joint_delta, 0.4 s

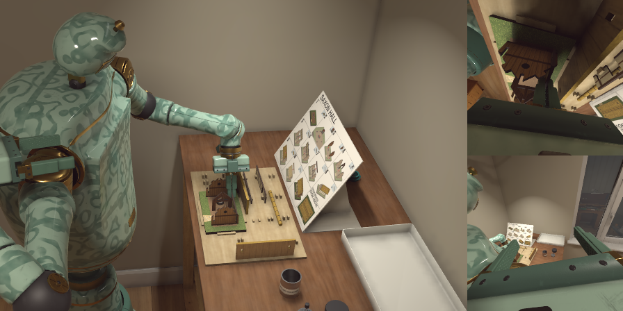R joints 86 66 56 144 -96 144 -5, 108 -295 624, 84 53 -8, 53 -82 21, 110. L joints 1 47 -8 98 96 -92 -39, 373 346 60, 11 -41 -91, 96 27 0, 3. Torso joints 417. Base. Camera 500 -1187 1276, -7 82 -57, 99 11 5

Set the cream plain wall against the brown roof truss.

L501489497485489508485497 B500500500
